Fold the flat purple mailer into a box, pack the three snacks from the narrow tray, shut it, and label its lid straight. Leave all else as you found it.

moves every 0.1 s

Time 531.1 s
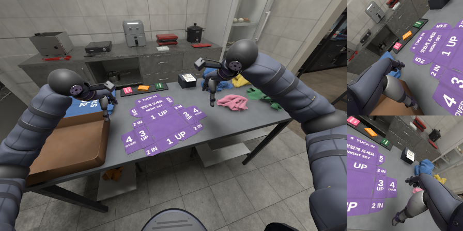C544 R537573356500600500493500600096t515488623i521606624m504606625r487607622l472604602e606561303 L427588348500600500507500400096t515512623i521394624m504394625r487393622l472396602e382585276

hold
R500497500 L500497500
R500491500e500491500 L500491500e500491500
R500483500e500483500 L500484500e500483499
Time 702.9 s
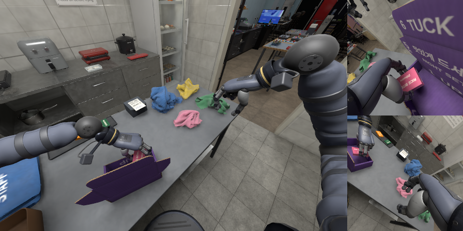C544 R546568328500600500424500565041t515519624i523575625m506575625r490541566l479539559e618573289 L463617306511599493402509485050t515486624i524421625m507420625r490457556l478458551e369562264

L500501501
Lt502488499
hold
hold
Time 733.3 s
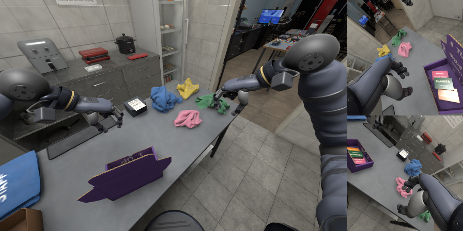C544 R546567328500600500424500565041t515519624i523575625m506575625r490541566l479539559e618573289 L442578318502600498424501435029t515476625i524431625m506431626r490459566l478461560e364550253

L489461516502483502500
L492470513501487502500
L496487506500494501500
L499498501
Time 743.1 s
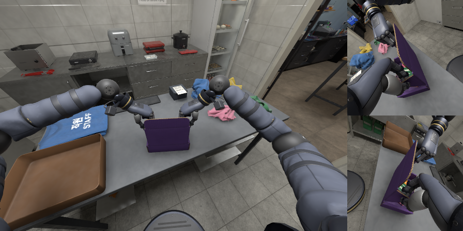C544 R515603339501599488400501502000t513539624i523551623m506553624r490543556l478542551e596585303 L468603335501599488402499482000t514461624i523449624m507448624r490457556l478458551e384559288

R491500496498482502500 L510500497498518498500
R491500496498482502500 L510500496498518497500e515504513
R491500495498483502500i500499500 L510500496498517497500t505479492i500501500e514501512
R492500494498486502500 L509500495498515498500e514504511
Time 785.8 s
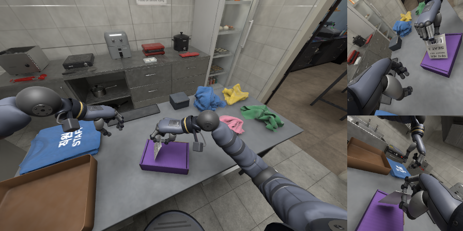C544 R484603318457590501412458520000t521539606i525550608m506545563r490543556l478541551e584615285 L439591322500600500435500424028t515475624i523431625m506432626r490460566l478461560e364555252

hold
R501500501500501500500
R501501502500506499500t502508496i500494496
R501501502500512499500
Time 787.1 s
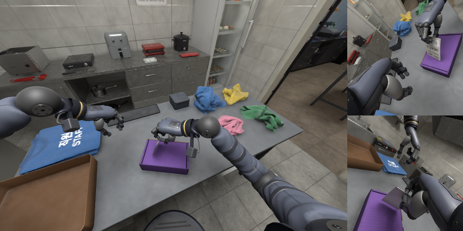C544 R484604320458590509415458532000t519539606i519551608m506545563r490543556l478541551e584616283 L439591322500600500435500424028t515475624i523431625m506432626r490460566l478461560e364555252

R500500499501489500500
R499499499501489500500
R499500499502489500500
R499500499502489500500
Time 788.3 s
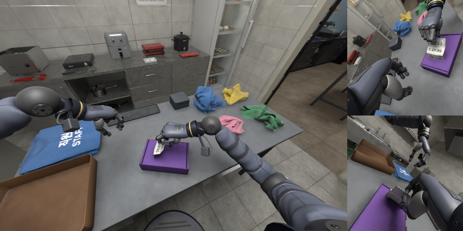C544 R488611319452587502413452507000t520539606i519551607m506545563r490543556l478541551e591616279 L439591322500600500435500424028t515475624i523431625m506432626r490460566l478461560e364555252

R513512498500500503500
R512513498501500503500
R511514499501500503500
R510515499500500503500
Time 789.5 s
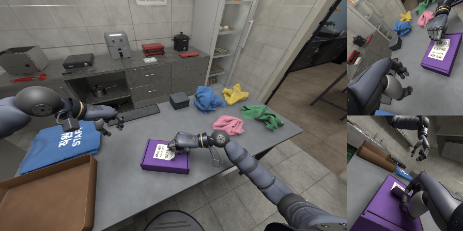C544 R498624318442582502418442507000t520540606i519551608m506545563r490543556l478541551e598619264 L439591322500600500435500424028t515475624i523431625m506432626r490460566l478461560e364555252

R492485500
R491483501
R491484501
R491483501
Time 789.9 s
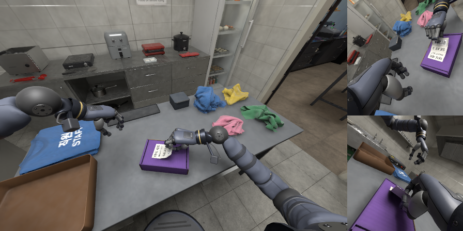C544 R494618318443582502418443507000t520540606i519551608m506545563r490543556l478541551e596619268 L439591322500600500435500424028t515475624i523431625m506432626r490460566l478461560e364555252

R491484501500500499500
R489485501500499497500
R487485501500499494500
R487485502500499493500
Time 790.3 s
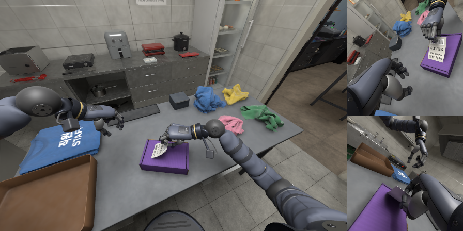C544 R489611319447585502416447506000t520540606i519551608m506545563r490543556l478541551e592617276 L439591322500600500435500424028t515475624i523431625m506432626r490460566l478461560e364555252

R487485502499499493500t500508496
R489487502499498494500
R491488501500498495500
R494490500500497496500
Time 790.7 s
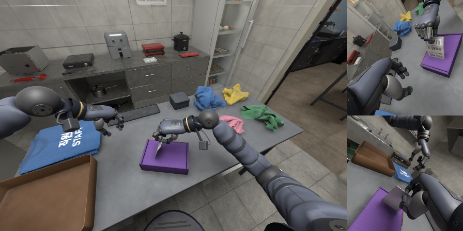C544 R484605319455589500411455504000t520540606i519551608m506545563r490543556l478541551e587612286 L439591322500600500435500424028t515475624i523431625m506432626r490460566l478461560e364555252

R496491500500496497500
R498495500
R499498500500499500500
hold
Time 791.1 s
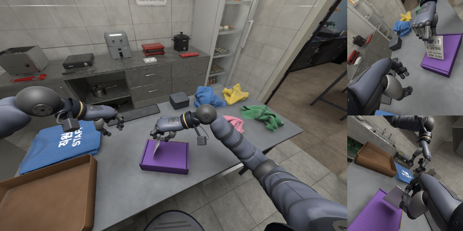C544 R483603319458591498409458501000t520540606i519551608m506545563r490543556l478541551e585610290 L439591322500600500435500424028t515475624i523431625m506432626r490460566l478461560e364555252

hold
R501505500500500501500
R502510499500499502500
R503512499500499502500
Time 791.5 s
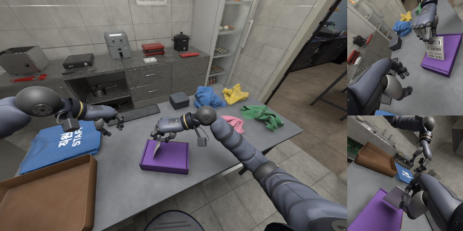C544 R484605319456590498410456500000t520540606i519551608m506545563r490543556l478541551e585612288 L439591322500600500435500424028t515475624i523431625m506432626r490460566l478461560e364555252

R504512499500500502500
R507513499500500503500
R511513498500499503500t500508495
R513513498500500503500
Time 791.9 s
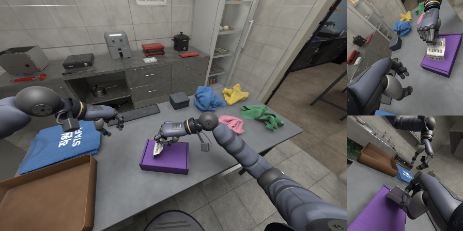C544 R487610318453588497412453499000t520540607i519551608m506545563r490543556l478541551e589614283 L439591322500600500435500424028t515475624i523431625m506432626r490460566l478461560e364555252

R514513499500500503500
R513514499500500504500
R512515499500500504500
R511516498500500503500
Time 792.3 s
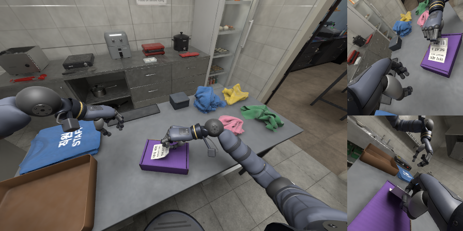C544 R492617318448585497415448499000t520540606i519551608m506545563r490543556l478541551e594616275 L439591322500600500435500424028t515475624i523431625m506432626r490460566l478461560e364555252

R510516499500500503500
R510516499500500504500
R509515499500500504500
R505509500500500503500
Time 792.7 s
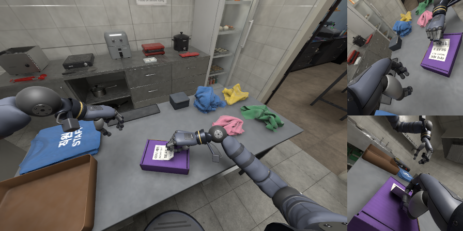C544 R496624318443582498418443499000t519540606i519551608m506545563r490543556l478541551e597618268 L439591322500600500435500424028t515475624i523431625m506432626r490460566l478461560e364555252

R502503500
hold
hold
R500500501500499495500t500506496i501495497
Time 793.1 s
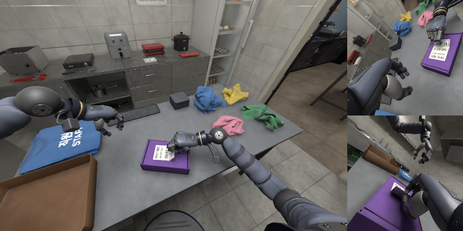C544 R497624318442581498419442499000t519540606i519551608m506545563r490543556l478541551e597619267 L439591322500600500435500424028t515475624i523431625m506432626r490460566l478461560e364555252

R500500501500499491500t500502499i500498499
R499499501500499490500t500499500i500501500
R498500500500500489500t500498500i500502500
R497500500500500489500t500496500i499504500
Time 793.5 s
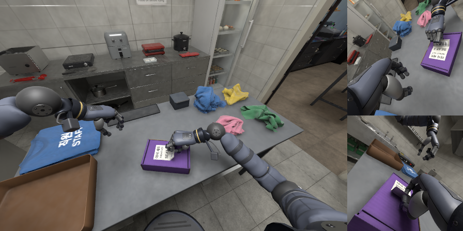C544 R497625318455589497411455499000t519539607i519552608m506545563r490543556l478541551e597616273 L439591322500600500435500424028t515475624i523431625m506432626r490460566l478461560e364555252

R497500500500500490500t500495500i499505500
R496500500500500490500t499487500i498513500m500498503r500499502l500499502
R496501500500500490500t497478500i498517500m500498505r500498506l501498506
R496501500500500490500t496472504i497525506m500500506r500499505
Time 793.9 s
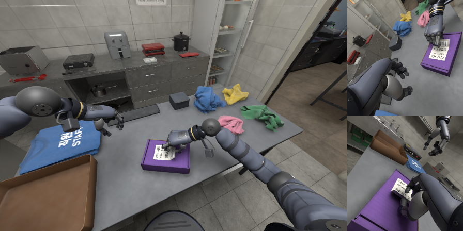C544 R496625318469595497405469498012t519526607i518564608m506543566r490541559l478540553e594613280 L439591322500600500435500424028t515475624i523431625m506432626r490460566l478461560e364555252

R496501500500500489500t496474513i497526517m500500506r500499503l500499502
R496501499500500489500t492465513i498524516m500500506r500500502l500500502
R497502499500500490500t496472508m500500505r500500502
R497509499499500489500t495478502i501508502r500500502
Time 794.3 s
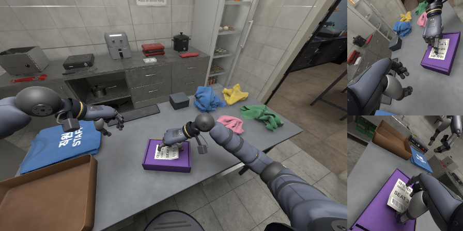C544 R494623318485599498401485499057t512497623i514595625m506543573r490541563l478539557e589610289 L439591322500600500435500424028t515475624i523431625m506432626r490460566l478461560e364555253

R498515502499500489500t501487498r500500502l500500502
R500514505499500490500t503494499r500500502
R502513505499500490500t504499501
R503514503499500489500t502505502r500499501
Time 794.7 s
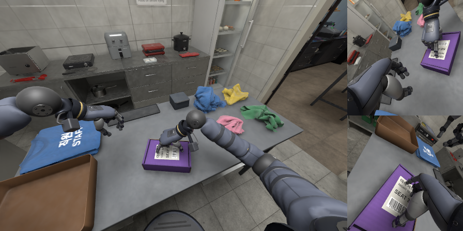C544 R493625319501600498400500498074t514485622i517603625m506544574r490541565l478539559e583607295 L439590322500600500435500424028t515475624i523431625m506432626r490460566l478461560e363555253

R503514503499500488500t501509503i498495501
R503513503499500490500t500509502i498492502
R504512502i497490502
R505511502i497488502
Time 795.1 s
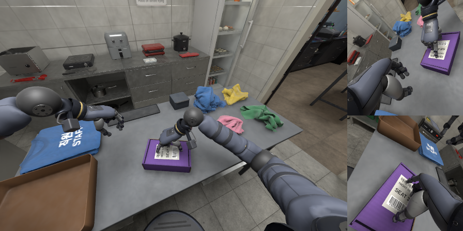C544 R495625320506600497400506497066t515494624i517606623m506544574r490540566l478539559e583605297 L439591322500600500435500424028t515475624i523431625m506432626r490460566l478461560e364555253

R506509502t500501500i497486503
R506506503i497483504
R506504503i497481504
R506503502i498480504
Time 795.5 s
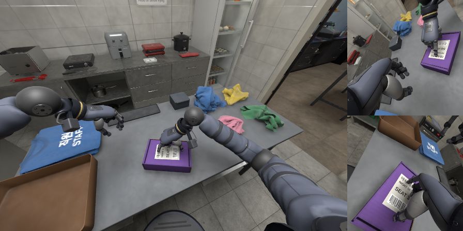C544 R496624320508600497400508497064t515495624i514604624m506544574r490540566l478539559e584604297 L440591322500600500435500424028t515475624i523431625m506432626r490460566l478461560e364555253

R506502501i500481503
R506503500
R506504500i502487502
R506504500i502491502
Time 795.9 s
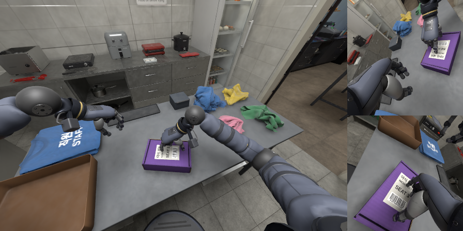C544 R497623320510599497400510498059t515495624i513594626m506544574r490540566l478539559e584604297 L439591322500600500435500424028t515475624i523431625m506432626r490460566l478461560e364555252

R506504500
R506505500i503494501
R505503500i503494501
R504497500i503495501
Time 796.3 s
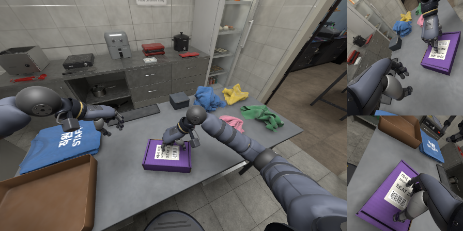C544 R499623320510599497401510498059t515495624i514593626m506544574r490540566l478539559e585603297 L439591322500600500435500424028t515475624i523431625m506432626r490460566l478461560e364555252

R502489499i502497501
R500479500500500500500i500504499
R500474499500500501500i499508498
R501483499500500501500i499508498
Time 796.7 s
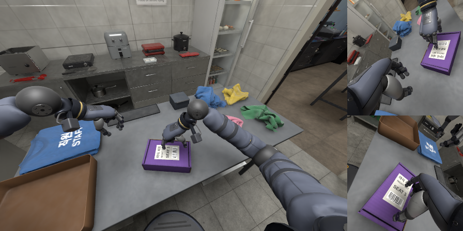C544 R499615319510599497401510498059t515495624i516593626m506544574r490540566l478539559e584600300 L439591322500600500435500424028t515475624i523431625m506432626r490460566l478461560e364555252

R500494500
hold
hold
hold
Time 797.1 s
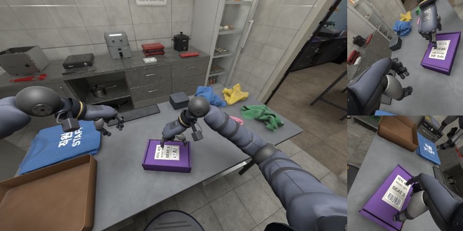C544 R499614319510599497401510498061t515495624i515598625m506544574r490540566l478539559e584600300 L439591322500600500435500424028t515475624i523431625m506432626r490460566l478461560e364555252

hold
R491503499501504503500t500506500i500494500
R483506498502507507500
R483510497503507507500i500494500
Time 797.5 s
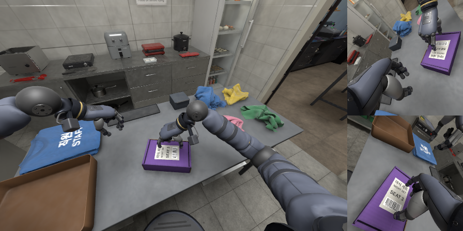C544 R494616319504600498400504505053t516500624i515593625m506544574r490540566l478539559e583602299 L439591322500600500435500424028t515475624i523431625m506432626r490460566l478461560e364555252

R487513498502506505500
R493516499501503503500t500507501i500492501m500500499r500501499l501500499
R498518500t500502500i500499500m499500500r500500501l501500500
R500515500m500500501
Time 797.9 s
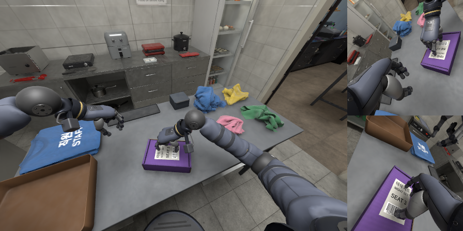C544 R492623319500600500400500509047t515504625i515588626m506544574r490540566l479539559e583607295 L439591322500600500435500424028t515475624i523431625m506432626r490460566l478461560e364555252

R500510500m500500501l500500501
R500507500
R501505500
R501505500
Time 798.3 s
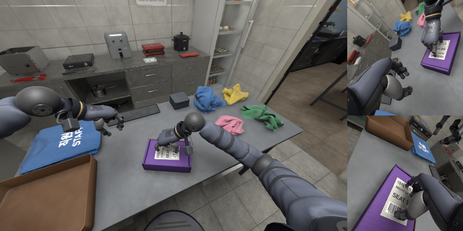C544 R491625319500600500400500509049t515503624i515590625m506544575r490540567l479539560e584608294 L439591322500600500435500424028t515475624i523431625m506432626r490460566l478461560e364555253

hold
hold
R501491500t500494500i500507500e497499503 Lt500508500i500492500m500492500
R502477500t499493500i500508500e496494508 Lt500517500i500484500m500483500
R510468502500503500500t500495500i500505500 Lt500524500i500477500m500477500
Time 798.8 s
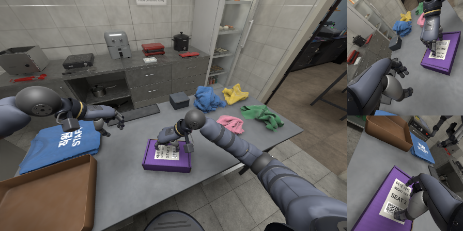C544 R492620319500600500400500509057t515498624i515596625m506544575r490540567l479539560e583606295 L439591322500600500435500424042t515481625i524424625m506425626r490460566l478461560e364555252

R520468504500507500500t500499500i500501500 Lt500521500i500480500m500480500
R533471506500511500500i500498500
R542475508500513500500t500501500
R545477509500514500500 Lm500498499
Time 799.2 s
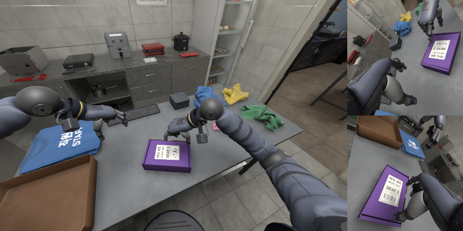C544 R505607322500600500403500524058t515497624i515596625m506544575r490540567l479539560e592601295 L439591322500600500435500424082t515502625i524405625m506405626r490460566l478461560e364555252

R545477509500514500500
R544477509500514500500
R544477509499515499500
R544477509499515499500
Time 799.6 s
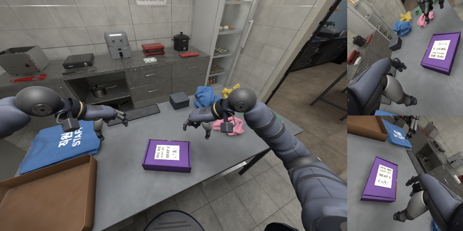C544 R525597326500600500411500546057t515498624i515596625m506544575r490540567l479539560e607593289 L439591322500600500435500424083t515502625i524404625m506404625r490460566l478461560e364555252

R544477509500514500500
R544477509500514500500e524484483
R541479509500513500500e519485485
R525487505500508499500
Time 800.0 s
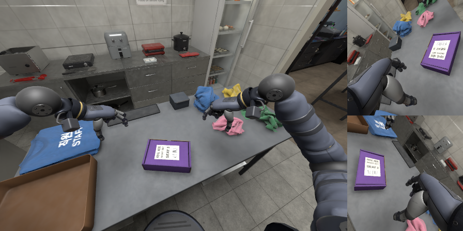C544 R544587330499600500423499563057t515498624i515596625m506544575r490540567l479539560e617586282 L439591322500600500435500424083t515502625i524404625m506404625r490460566l478461560e364555252

R508496501
R500500501
R499500501500500500500
hold
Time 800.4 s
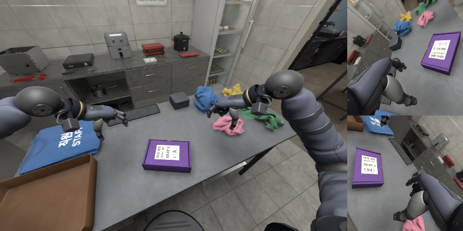C544 R546586330500600500424500565057t515498624i515596625m506544575r490540567l479539560e619585281 L439591322500600500435500424083t515502625i524404625m506404625r490460566l478461560e364555252

hold
hold
hold
hold
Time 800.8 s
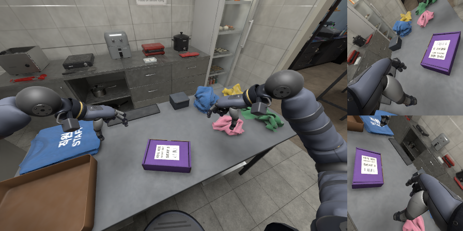C544 R546586330500600500424500565057t515498624i515596625m506544575r490540567l479539560e618585281 L439591322500600500435500424083t515502625i524404625m506404625r490460566l478461560e364555252

hold
hold
hold
hold
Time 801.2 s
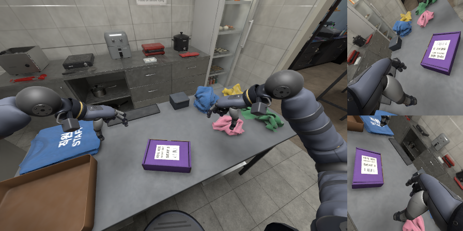C544 R546586330500600500424500565057t515498624i515596625m506544575r490540567l479539560e618585281 L439591322500600500435500424083t515502625i524404625m506404625r490460566l478461560e364555252

done
